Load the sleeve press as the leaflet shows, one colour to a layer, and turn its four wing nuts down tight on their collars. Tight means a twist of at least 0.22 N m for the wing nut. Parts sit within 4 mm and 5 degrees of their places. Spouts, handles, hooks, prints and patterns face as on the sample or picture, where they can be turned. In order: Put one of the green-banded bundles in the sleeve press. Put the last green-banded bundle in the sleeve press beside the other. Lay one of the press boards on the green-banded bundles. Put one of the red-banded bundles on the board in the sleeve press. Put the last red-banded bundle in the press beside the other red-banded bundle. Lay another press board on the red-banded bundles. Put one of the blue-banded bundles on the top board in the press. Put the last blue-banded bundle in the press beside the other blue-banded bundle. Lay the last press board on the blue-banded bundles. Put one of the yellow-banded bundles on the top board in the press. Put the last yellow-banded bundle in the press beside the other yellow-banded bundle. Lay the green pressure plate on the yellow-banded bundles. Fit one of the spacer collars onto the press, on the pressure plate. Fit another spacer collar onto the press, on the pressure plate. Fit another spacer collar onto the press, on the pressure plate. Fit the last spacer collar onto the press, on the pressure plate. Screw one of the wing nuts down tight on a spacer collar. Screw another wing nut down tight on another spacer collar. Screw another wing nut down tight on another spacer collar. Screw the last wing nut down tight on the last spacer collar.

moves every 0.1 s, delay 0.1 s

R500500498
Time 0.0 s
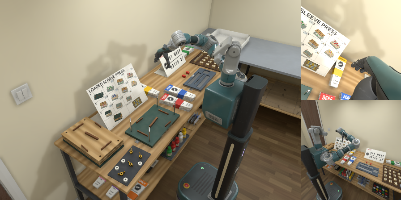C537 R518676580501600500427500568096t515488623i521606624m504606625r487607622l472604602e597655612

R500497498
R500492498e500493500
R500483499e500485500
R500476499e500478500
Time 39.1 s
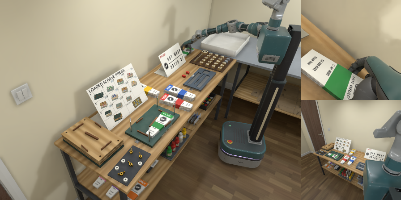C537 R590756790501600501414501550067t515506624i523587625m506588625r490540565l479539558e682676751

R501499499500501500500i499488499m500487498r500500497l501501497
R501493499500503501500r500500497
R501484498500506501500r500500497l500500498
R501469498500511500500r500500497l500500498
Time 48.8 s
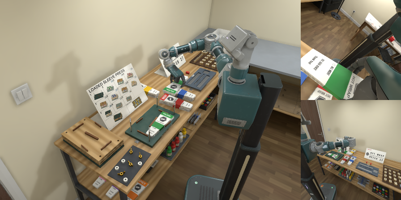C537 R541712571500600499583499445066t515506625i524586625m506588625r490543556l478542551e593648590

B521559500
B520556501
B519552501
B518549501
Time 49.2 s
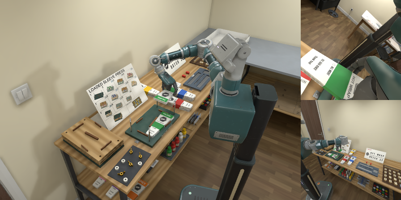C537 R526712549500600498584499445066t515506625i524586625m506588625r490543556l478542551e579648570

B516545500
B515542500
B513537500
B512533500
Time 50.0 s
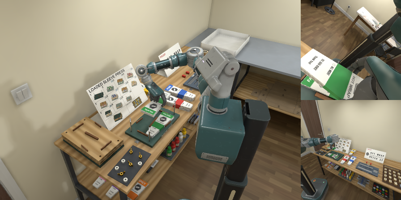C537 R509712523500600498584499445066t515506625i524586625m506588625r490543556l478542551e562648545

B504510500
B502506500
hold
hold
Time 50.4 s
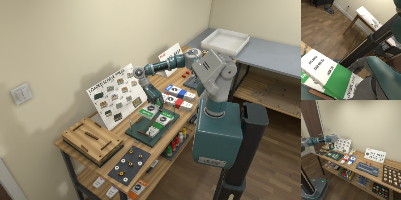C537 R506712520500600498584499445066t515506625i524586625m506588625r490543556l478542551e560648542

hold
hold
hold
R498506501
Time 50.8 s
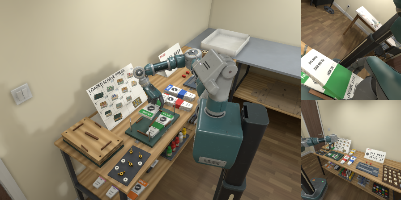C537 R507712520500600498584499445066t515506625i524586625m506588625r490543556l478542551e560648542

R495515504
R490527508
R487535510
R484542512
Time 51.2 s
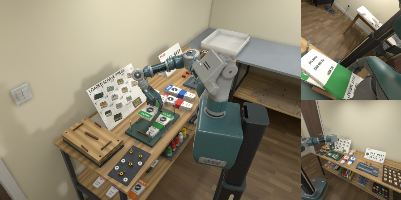C537 R504720522500600498584499445066t515506625i524586625m506588625r490543556l478542551e555650542

R483544513501500501500
R484542512
R486537510e474510493
R491528506
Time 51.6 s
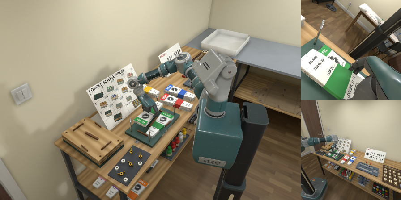C537 R497738528500600499584499445066t515506625i524586625m506588625r490543556l478542551e544655539

R496518503
R500509500
hold
hold
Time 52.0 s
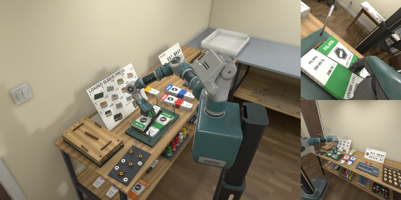C537 R495745529500600499583500445066t515506625i524586625m506588625r490543556l478542551e541657538

R501498499
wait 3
R501498499
hold
hold
R501499499
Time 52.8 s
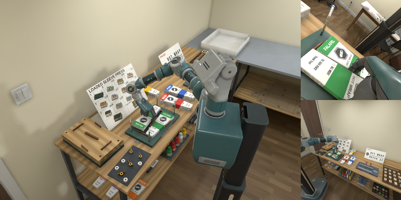C537 R495745530499600499584500445066t515506625i524586625m506588625r490543556l478542551e541657538

hold
R501502499500501500500
R501507499
R501509499
R501509499
R501506499i499488499m501487498
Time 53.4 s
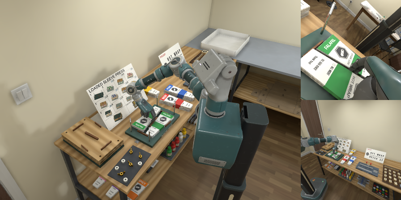C537 R495748530500600499583500444066t515506625i524586625m506588625r490543556l478542551e540658538

hold
hold
hold
R501500499t500513499i499494500m500494499
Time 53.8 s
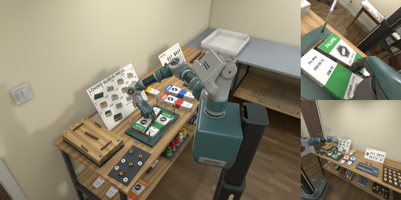C537 R495749530499600499583500444066t515506625i524586625m507588625r490543556l478542551e540659538

Rt500501500i500500501m499500500
Rt500499500i500501500m500501500
Rt500499500i500502500m500502500
R500495499t500499500i500502499m500502500
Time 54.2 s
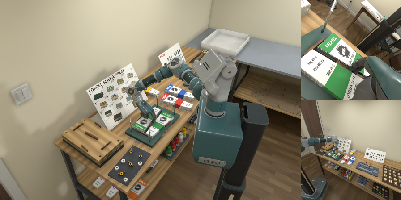C537 R495749530500600499583500444069t515504624i524587625m506589625r490543556l478542551e540659538

R500489499t500498500i500503500m500503500
R500486499i500504500r500499501l500499501
R501488499r500500503
Rr500500504l500499504
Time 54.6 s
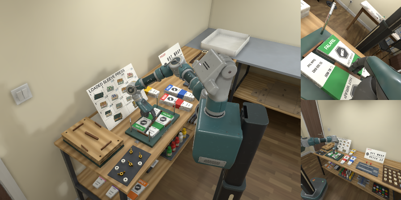C537 R495746530499600499583500444075t515502624i524591625m506592625r490542557l478541551e541657538

Rr500499503
Rr500497504l501499506
Rr500498504
Rr500498503l501499504
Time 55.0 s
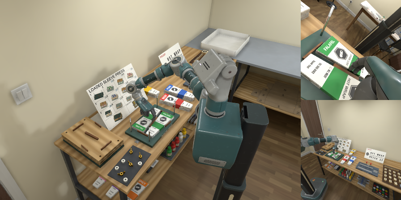C537 R495745530499600499583500444075t515502624i524592625m506592625r490540562l478539557e541657538

Rr500500502l500500502
R498495497500502500500t500506500i500494500m500494500r500500502l500500501
R494487495500504500500t500511500i500488500m500489500
R487478491500508500500t500512500i500487500m500488500
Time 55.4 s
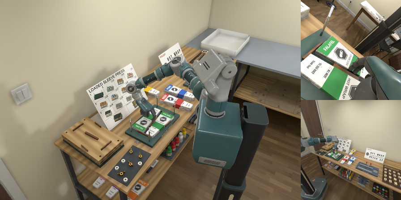C537 R494744529499600499582500443069t515505624i524588625m506588625r490540565l478539559e541656538

R479471486500513500500t500511500i500488500m500488500
R473466483500517500500t500510500i500493500m500489500
R471463481500518500500t500508500i500495500m500495500
R470462480500519500500t500502500i500496500m500497500e489488495
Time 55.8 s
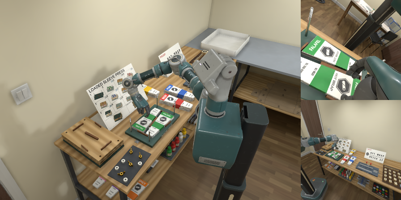C537 R485732524500600499570500428040t515519624i524575625m506573625r490540566l478539559e538653537

R468464480500519500500t500499500i500499500m500500501e486487493
R466467480500519500500t500505499i500497500m500496500e484487491
R465471480500519500500t500502500i500499500m500499500
R462475480500519500500t500505499i500497499m500497499
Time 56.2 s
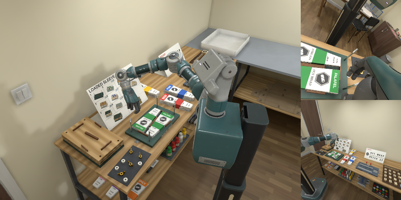C537 R472718516500600499548499412033t515522624i524571625m506571625r490540566l478539559e532647534

R459480480500519501500t500499500i500501500m500501500
R456486480500519501500i500501500
R455493480500519500500
R455500480500519500500
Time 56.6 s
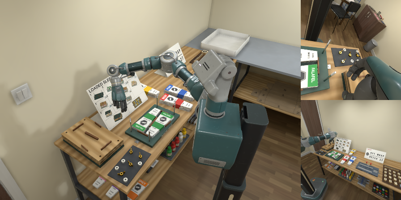C537 R454711509500600499523499403033t515523624i524571625m506571625r490540566l478539559e522647527

R457506479500519501500
R461512479501519501500
R464516478500520500500
R466519478500520500500
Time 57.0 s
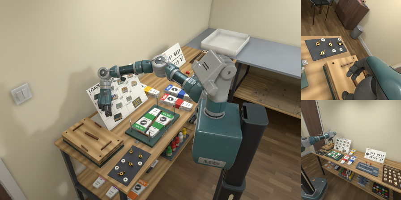C537 R436714500500600500496500400034t515522624i524571625m506571625r490540566l478539559e511650520

R468522478500519501500
R469525478501519501500
R470526478501519501500
R472526479501518501500
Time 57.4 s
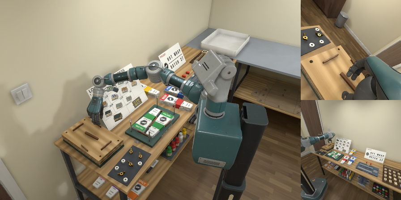C537 R423723492501600500469500405034t515522624i524571625m506571625r490540566l479539559e504655513

R475525480500517501500
R481522485500513501500
R490519491500507501500
R497513496501503501500
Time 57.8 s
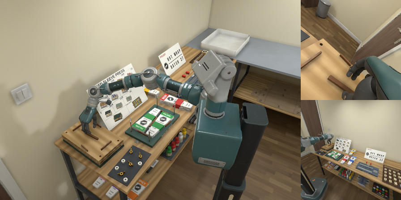C537 R413733485500600499449500414034t515522624i524571625m506571625r490540566l479539559e500661506

hold
hold
R502499499500500500500
hold
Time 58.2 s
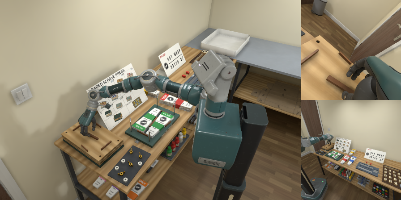C537 R413735485500600500448500415034t515522624i524571625m506571625r490540566l479539559e500662506

hold
R501507499t500504500i500496500m500495500
R502515499
R502518499t500504500i500496500m500495500
R501514499t500503500i500497500
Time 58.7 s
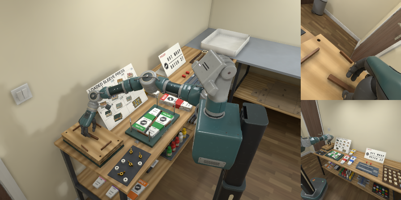C537 R413739485500600500448500415027t515526624i524568625m506567625r490540566l479539559e499665505

R501508499t500501500i500499500
Rt501508498i499496499m500495498r500501499l500500499
Rt501517495i499492498m500491497r500500497l501500497
Rt502520493i499491497m499490496r500500497
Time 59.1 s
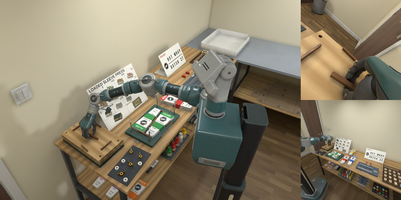C537 R413742485500600500448500415017t516531623i523564624m506562624r490540565l478539559e499666504

Rt501513496i499493498m499494498r500500497l501501497
Rm500494498r500500497
Rr500500497l500500498
Ri500495499m500493498r500500497l500500498
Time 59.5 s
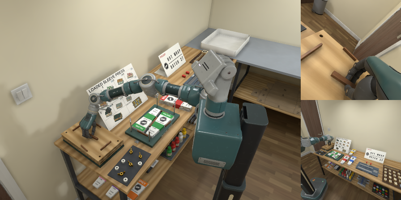C537 R413742485500600500448500414008t516537622i523560624m506560624r490540561l479540555e499666504

R502498499t501512496i500494499m499492497l500500498
R502493499500497500500r500501497l500501498
R501485499500494500500
R501473498500489500500t501513496i499493498m500492497l500501498
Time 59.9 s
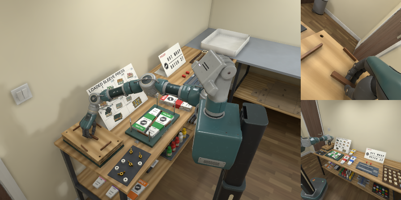C537 R413741485500600500450500413007t516537622i523560624m506559624r490541558l479540553e499666504

R502464498501485500500r499501499
R506460499500482500500
R512461502500480500500t500515495i499492498m500491497r500502499l500501499
R520467506500480500500
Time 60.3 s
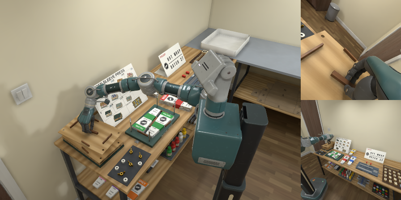C537 R413727485500600500470500405007t516537623i523559625m506559624r490542556l478541551e496661501

R528473509500480500500
R537480513500480500500e513482521
R543485516500480500500
R548489518500480500500
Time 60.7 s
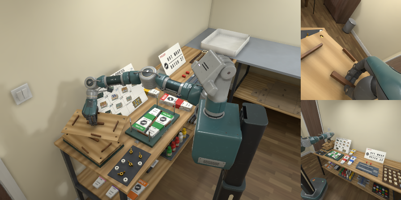C537 R425718490499600500499500400007t516537623i524559625m507558625r490543556l478542550e503653510

R549492520499480499500
R550495522499480499500
R549497524500480499500
R550500526500480499500
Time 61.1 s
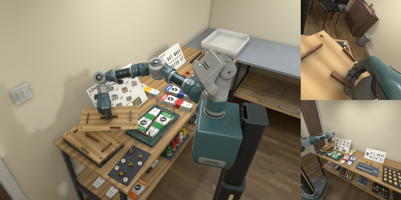C537 R445715499500600499527499404007t516537623i524559625m507558625r490543556l478542550e515649522

R550501527500480499500m499490495
R551504528500480499500
R551503527500480499500
R552503525500480499500
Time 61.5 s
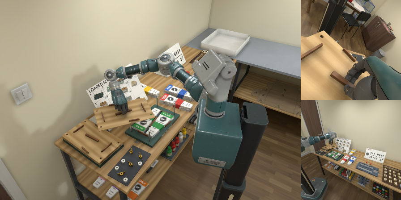C537 R465716511500600498553498415007t516537623i524559625m507558625r490543556l478542550e527648531

R553502522500480499500
R554501519500480499500e536497515
R554500516500481499500
R552498513500482499500
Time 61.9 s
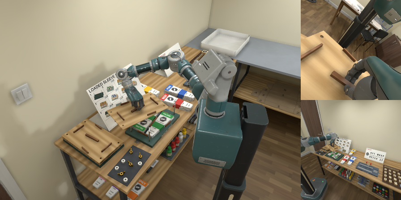C537 R486717520501600498574498433007t516537623i524559625m507558625r490543556l478542550e543647538

R548499511500483499500
R536502507500487499500
R523504504500492499500
R510503501
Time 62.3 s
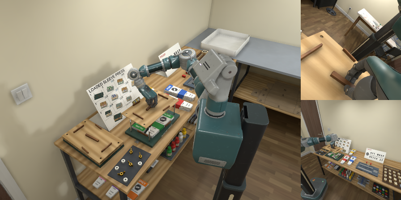C537 R503717524502600497587497450007t516537623i524559625m507558625r490543556l478542550e555649542

R503501499501499500500
hold
R501499499500500500500
hold
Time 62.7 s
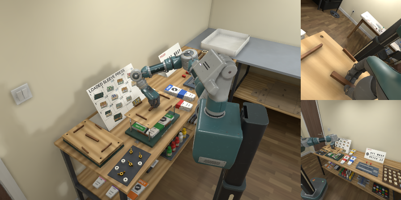C537 R504718525502600498588498452007t516537623i524559625m507558625r490543556l478542550e556649542

hold
R501502498500499499500
R501504497500498499500
R501505498500498499500
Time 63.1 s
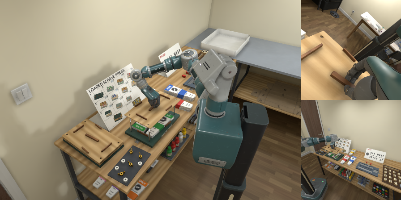C537 R505719525503600498588496453007t516537623i524559625m507558625r490543556l478542550e555649542

R501503498500498500500
hold
hold
hold
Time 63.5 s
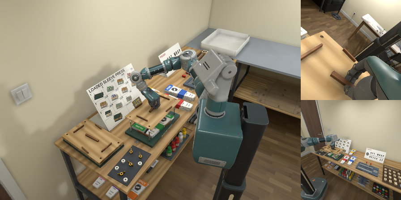C537 R505720525503600497589496455007t516537623i524559625m507558625r490543556l478542550e554650542

R500499499t501516494m498490495
R500501499
R500503499
R500505499
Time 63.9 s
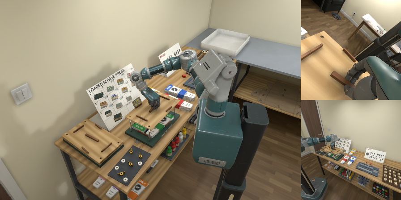C537 R504721525503600497589496455007t516537623i524559625m506558625r490543556l478542550e554650542

R501506499
R501507499
hold
R501507500
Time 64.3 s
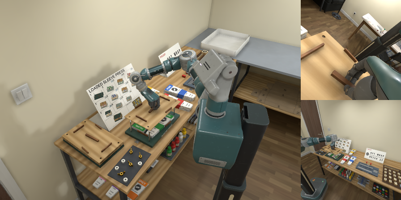C537 R504722524503600498589496455007t516537623i524559625m506558624r490543556l478542550e553650541

Rt501515494m500492496
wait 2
R502503500
R502499500
R502496500
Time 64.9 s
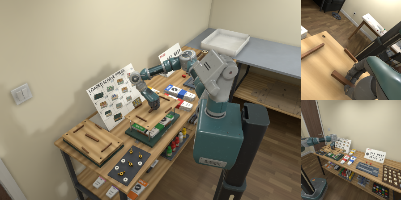C537 R504722525503600498589496455007t516537623i524559625m506558624r490543556l478542550e553650541

R501493498
R501493497500500500500
hold
hold
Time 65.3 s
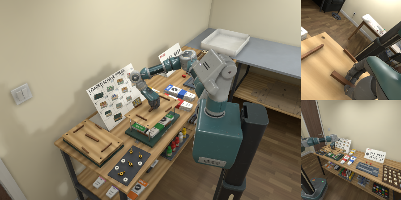C537 R504720525503600497589496455007t517537623i524559625m506558624r490543556l478542550e554650542

R501499499
hold
hold
hold
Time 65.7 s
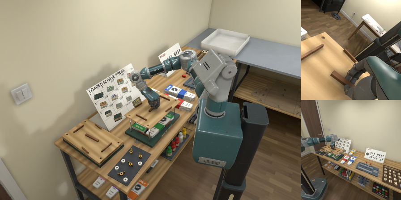C537 R504720525503600497589496455007t517537623i524559625m506558624r490543556l478542550e554650542

R501500498
hold
hold
hold
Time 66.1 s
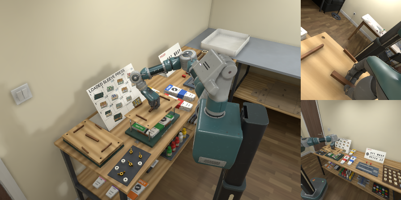C537 R504721525503600497589496454007t517537623i524559625m506558624r490543556l478542550e554650542

R500498499501498499500
R500498499501497499500
R500499499501497499500
hold
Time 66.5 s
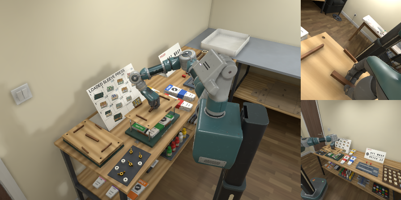C537 R504720525504600498590495457007t517537623i524559625m506558624r490543556l478542550e553650541

hold
hold
R501499498501499500500
hold
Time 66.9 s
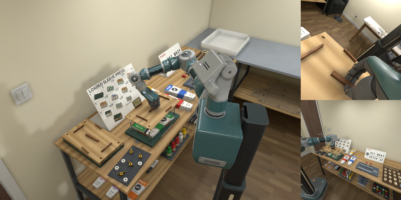C537 R504721525505600499590495458007t517537623i524559625m506558624r490543556l478542550e553650541

Re497495499
R502498499
hold
hold
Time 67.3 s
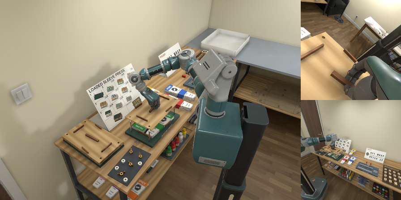C537 R505720525505600499591495458007t517537623i524559625m506558624r490543556l478542550e553648541

hold
R500499498
hold
R500499498
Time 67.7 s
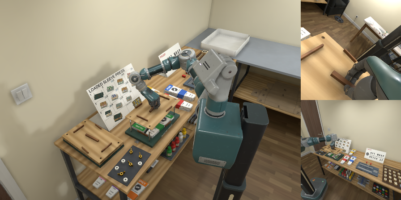C537 R505721525505600499591495458007t517537623i524559625m506558624r490543556l478542550e552648541

R500499499500501500500
hold
hold
hold
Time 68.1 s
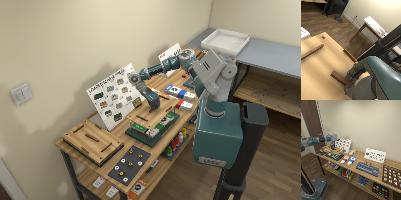C537 R504721525505600499590495458007t517537623i524559625m506558624r490543556l478542550e552648541

R501499498500499500500
R501500498
R501503499
R501505499
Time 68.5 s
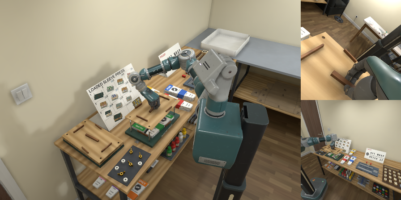C537 R504721524505600499591495458007t517537623i524559625m506558624r490543556l478542550e552649541

R501506499
R501506499
hold
hold
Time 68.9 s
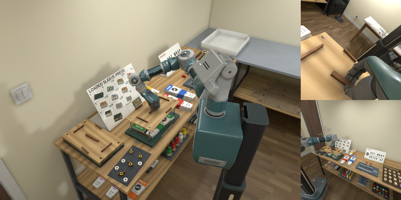C537 R504724525505600499591495458007t517537623i524559625m506558624r490543556l478542550e551649541

R501499498
hold
R501500498
R501506499
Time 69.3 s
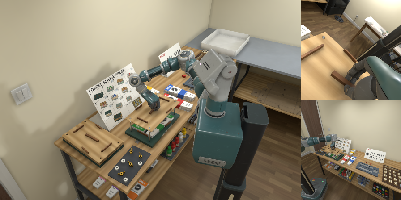C537 R505724525505600499591495458007t517537623i524559625m506558624r490543556l478542550e551650541

R500514499
R500522499
R501526499
R501528499
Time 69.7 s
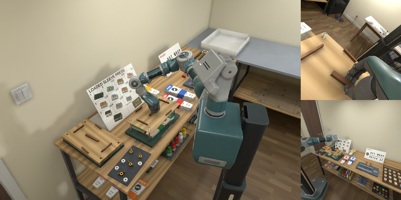C537 R504731525505600499591495458007t517537623i524559625m506558624r490543556l478542550e549652541

R501527498500500500500
R501525498
R501523499
R501517499
